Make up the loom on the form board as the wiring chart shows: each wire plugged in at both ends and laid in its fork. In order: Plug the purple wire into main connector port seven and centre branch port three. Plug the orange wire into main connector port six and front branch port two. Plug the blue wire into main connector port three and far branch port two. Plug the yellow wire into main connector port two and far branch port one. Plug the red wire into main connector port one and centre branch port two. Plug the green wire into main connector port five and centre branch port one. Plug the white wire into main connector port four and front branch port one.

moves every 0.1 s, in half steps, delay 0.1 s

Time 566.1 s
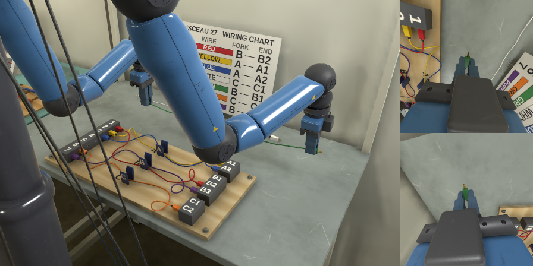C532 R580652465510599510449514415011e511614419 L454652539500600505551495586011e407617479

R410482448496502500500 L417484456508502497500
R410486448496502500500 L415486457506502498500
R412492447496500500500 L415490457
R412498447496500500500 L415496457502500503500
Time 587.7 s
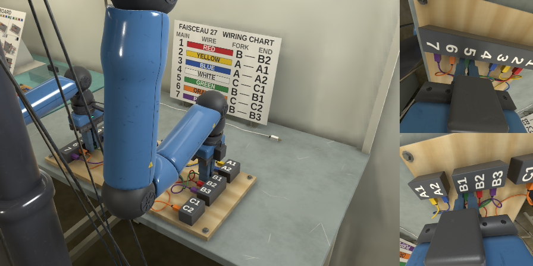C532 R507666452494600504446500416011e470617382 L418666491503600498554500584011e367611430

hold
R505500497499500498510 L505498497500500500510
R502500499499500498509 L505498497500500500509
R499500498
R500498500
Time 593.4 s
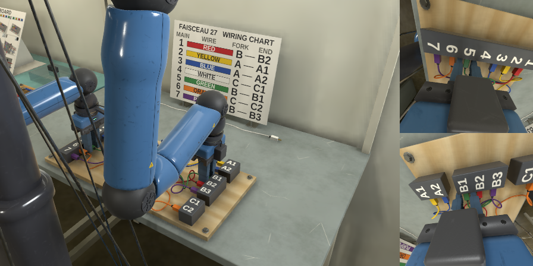C532 R507666452495600503446500416020e470617382 L418667491493600504554500584020e364612434

hold
L500498500
hold
hold
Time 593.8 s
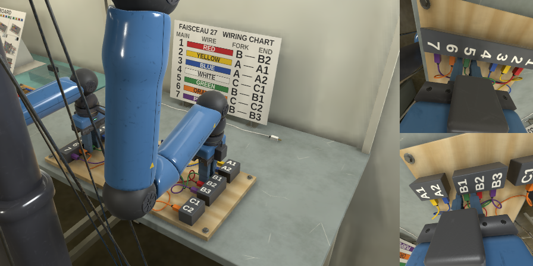C532 R507666452495600504446500416020e470617381 L418666491493600505554500584020e364612434

hold
L502498499496500493500
L500496500491498487500
L500498500494498490500
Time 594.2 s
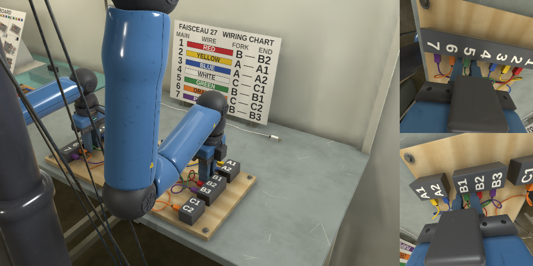C532 R507666452495600503446500416020e470617381 L418666491496600502554500584020e366611431

hold
L500500500
L498500501499500498480
hold
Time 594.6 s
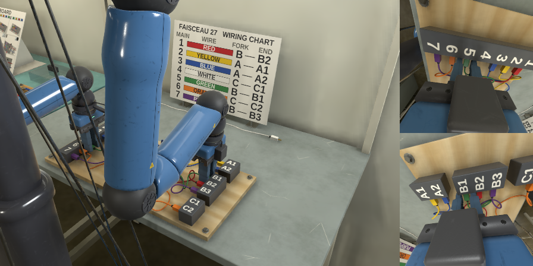C532 R507666452495600504446500416020e470617381 L418666491500600500554500584020e366611430

hold
hold
hold
hold
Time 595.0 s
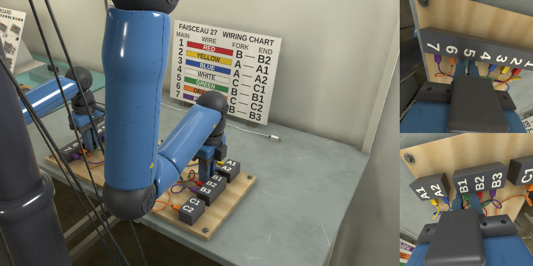C532 R507666452495600504446500416020e470617381 L418666491500600500554500584011e367611430

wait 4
L499500498
hold
hold
L501500497
hold
L502500496500500500500
hold
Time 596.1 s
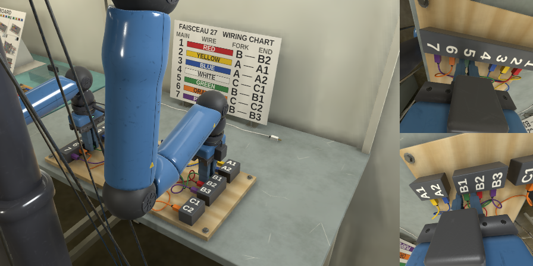C532 R507666452495600503446500416020e470617381 L418666491500600500554500584011e366611430

hold
L504498495
L507498493
L511498491
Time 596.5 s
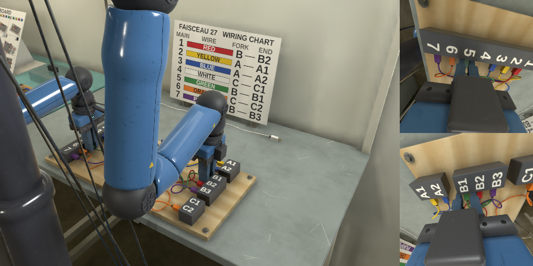C532 R507666452495600503446500416020e470617381 L418666491500600501554500584011e366611430

L514498489
L516498488
L512498490
hold
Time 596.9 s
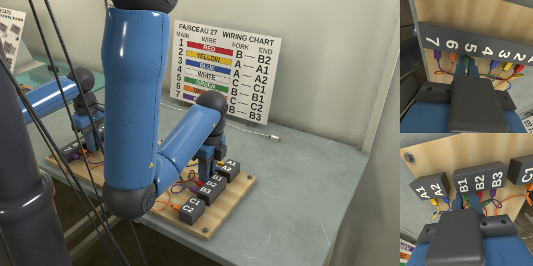C532 R507666452495600504446500416020e470617381 L421666489500600500554500584011e364611433

hold
hold
hold
hold
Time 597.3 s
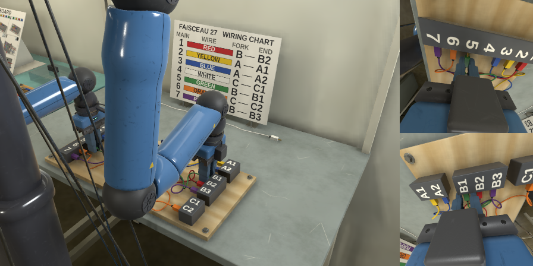C532 R507666452495600503446500416020e470617381 L421666489500600500554500584011e364611433

L501500502
L499502503
L494500506
L492500505
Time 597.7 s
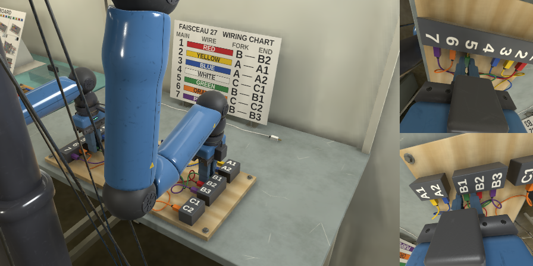C532 R507666452495600504446500416020e470617381 L421666489500600500554500584011e365612432

L492500505
L490500506
L488500508
L488500508
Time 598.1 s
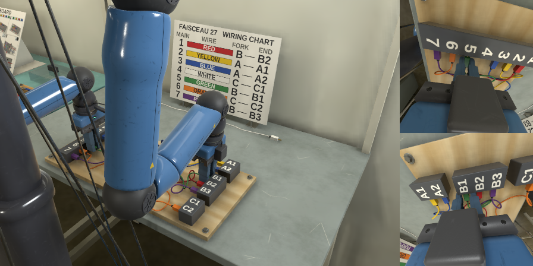C532 R507666452494600504446500416020e470617381 L419666490501600500554500584011e366611430

L487500509
L485500510
hold
hold
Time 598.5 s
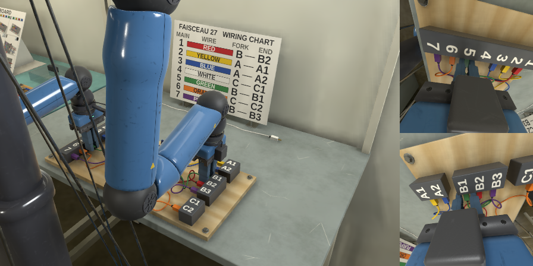C532 R507666452494600504446500416020e470617381 L418666491501600499554500584011e367611429

hold
L497500502502500503510
L502500499502500503509
hold
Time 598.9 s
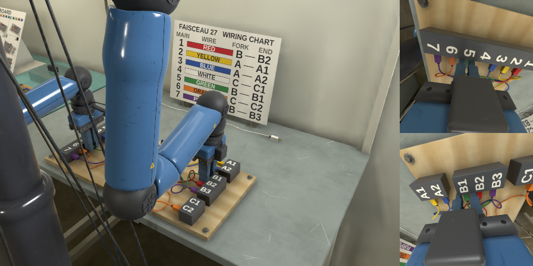C532 R507666452494600504446500416020e470617381 L418666491501600500554500584011e367611429

L502500499
hold
hold
hold
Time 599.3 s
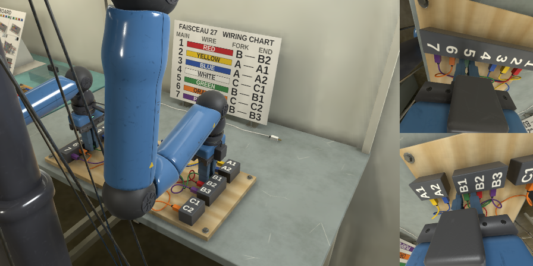C532 R507666452495600503446500416020e470617381 L418666491500600500554500584011e366611430

hold
hold
hold
R500480500 L500480500
R501462502499500498500 L501460502
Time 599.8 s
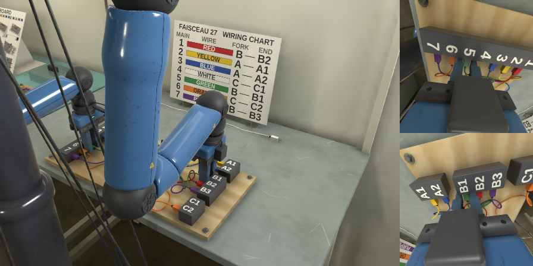C532 R507665452495600503446500416020e470617382 L418666491500600500554500584020e366611430

R507454507 L504450517
R514454515499500498500 L507452536
R527470528501500497500 L513470558502500499500
R536490538 L517490579
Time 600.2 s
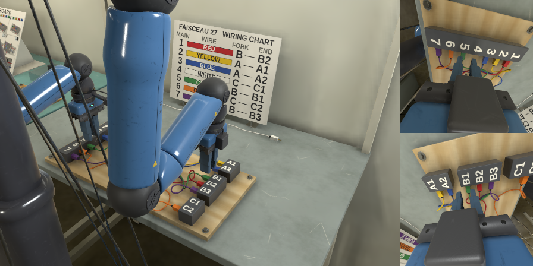C532 R509656453496600503446501416020e472618385 L419656495500600501554499584020e371613433

R542500544 L520500594
R547500548499500498500 L523500602
R547500548 L522500605
R547500548501500497500 L521500603
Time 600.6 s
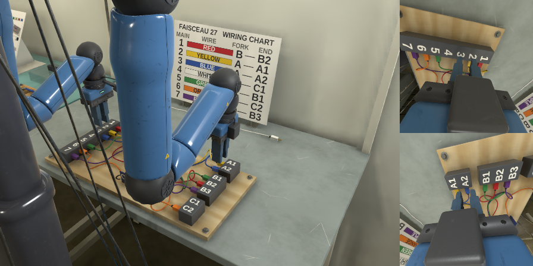C532 R519655464497600503446501416020e481620399 L424655518501600501554499584020e388620453

R550500551 L522500600
R552502555501500497500 L523500602
R557504559501500497500 L521504603
R563506564501500497500 L521506603
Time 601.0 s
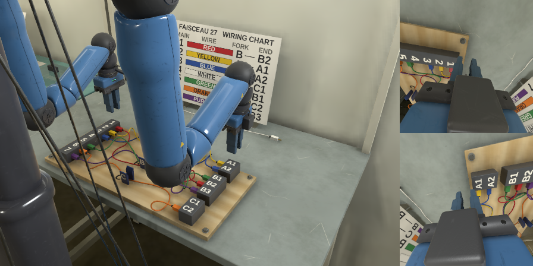C532 R531656476499600503446502416020e490619412 L429655541501600501554499584020e397619473

R568508568501500497500 L523506602500502500500
R569508570 L523508602
R569508570501500497500 L521510603
R569508570 L521508603
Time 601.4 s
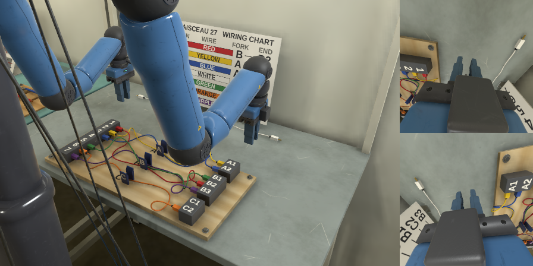C532 R544657489499600503446502416020e498616424 L433657561500600500555500584020e403615488

R570508572502500496500 L523508602
R569508570 L523508599
R562506563 L519508590501500502500
R552504552501500497500 L515506576
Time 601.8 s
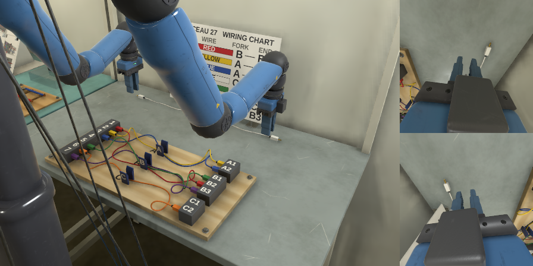C532 R561660507501600503446503416020e513604443 L438659586500600500555500584020e411600513

R537504536502500496500 L512504552
R521502522502500496500 L508502531
R508500509 L503500512
L499498503
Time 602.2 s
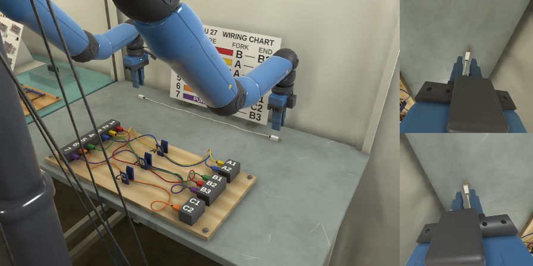C532 R568661514503600503446504416020e518599448 L440661596499600500555501584020e414592521

hold
hold
R500500500
hold
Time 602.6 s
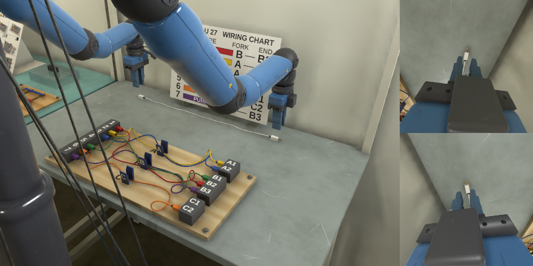C532 R568660514503600504446505416020e518599448 L440660597500600500555500584020e414592522

hold
R500500500
hold
hold
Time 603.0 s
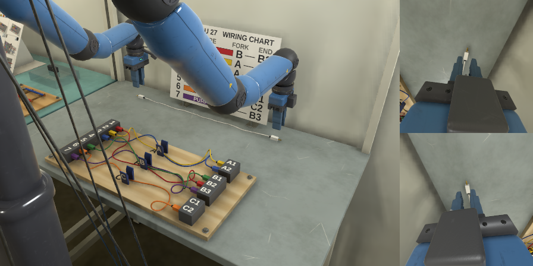C532 R568661514503600504446505416020e518599448 L440660597500600500555500584020e414592522

R495512503 L505514497
R490528506 L508530495
R488542508 L510544494499498498500
R488546508500502500500 L510548494
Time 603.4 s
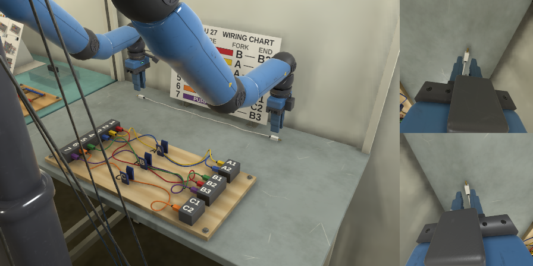C532 R567666515503600504446505416020e517598449 L442666596500600500555500584020e415591522

R492538505 L507538496
R497524502 L502526496
R499512498 L500514500
R501506497 L500506500
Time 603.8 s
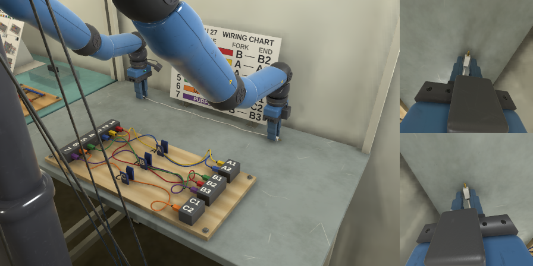C532 R565673516503600504446505416020e518597450 L443673595500600500554500584020e416589524

hold
R500500500
R500500500500500500480 L500500500500500500480
hold
hold
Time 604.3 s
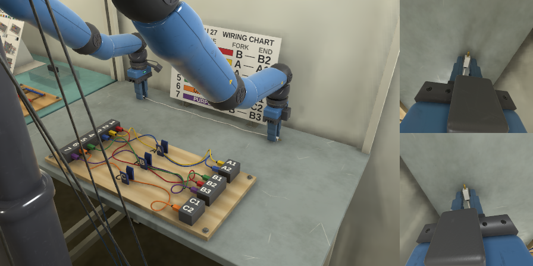C532 R566673516503600504446505416020e518597450 L443673595500600500554500584020e416588525

hold
hold
hold
hold
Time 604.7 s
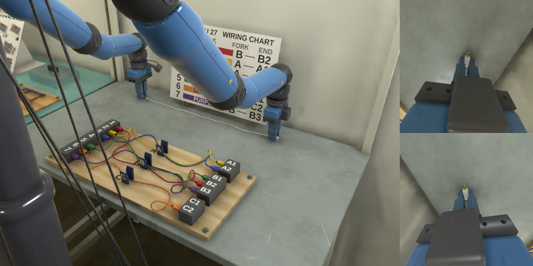C532 R566673516503600504446505416011e518597451 L443673595500600500554500584011e416588525

hold
hold
hold
R499498498
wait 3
R500480500502500499500 L500480500
R498460497 L498460497502500499500
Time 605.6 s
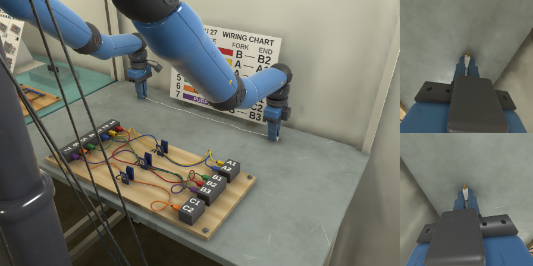C532 R566673516503600504446505416011e517598450 L443673595500600500554500584011e416589524

R490446485 L492446484
R483440470499500498500 L483438470
R475446450 L472446449503500501500
R464462428501500497500 L462462427
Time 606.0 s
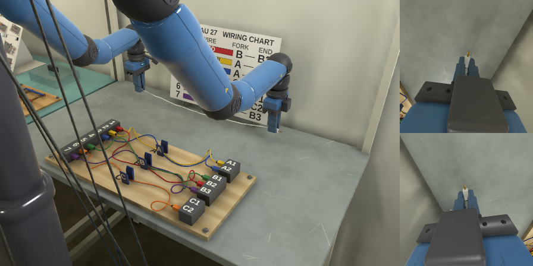C532 R563661511505600505446506416011e512605442 L441661591501600502554498584011e411601513

R455472415 L456472412503500501500
R451476408498500497500 L452474410503500501500
R452476407498500497500 L451476408503500501500
R452476407498500497500 L452476407503500501500
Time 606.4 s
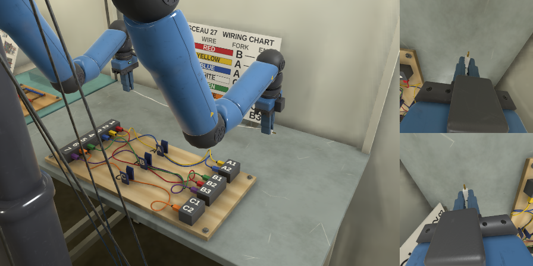C532 R555655495507600505446508416011e503613430 L432655575501600505554496584011e405611498

R452478407498500497500 L452476407506500501500
R453480409498500497500 L452478407507498503500
R452482407497502495500 L452482407505498504500
R451486405497502495500 L450486406505500504500
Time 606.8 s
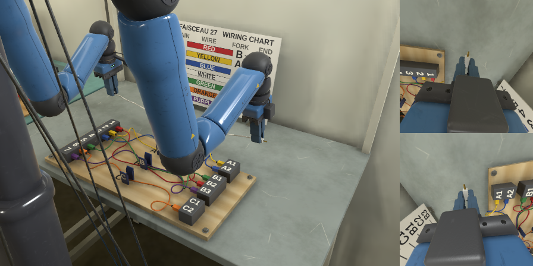C532 R543649473510599505446510416011e488619409 L420649552500600510554492584011e396619472

R451490405495500496500 L450490406504500507500
R451496405492500495500 L451496405501498509500
R452500407491500497500 L451498405499498510500
R452500407489502498500 L450500406499500513500
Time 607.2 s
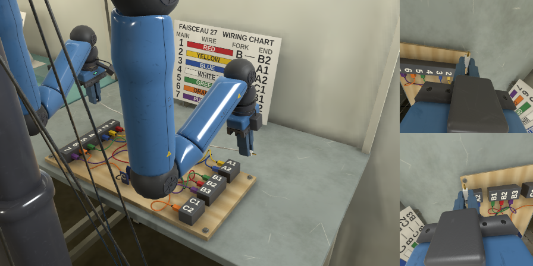C532 R532647452514599501446509416011e474619392 L410647531495599512554492584011e388619451

R452500407487502499500 L452500407497500514500
R452500407487500499500 L452500407495500515500
R453500409486500500500 L452500410495500515500
R454500413486500500500 L454500413497500514500
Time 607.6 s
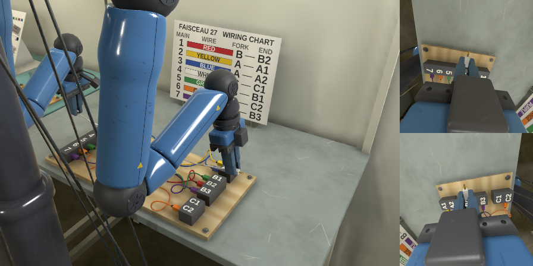C532 R521647431516599493446502416011e460614377 L399647510485598511554499584011e381614430

R459502429488500500500 L464502426498500511500
R467502445491500501500 L474504441497500507500
R467510474 L498510456496500500500
R461520506499500503500 L527518471494500494500
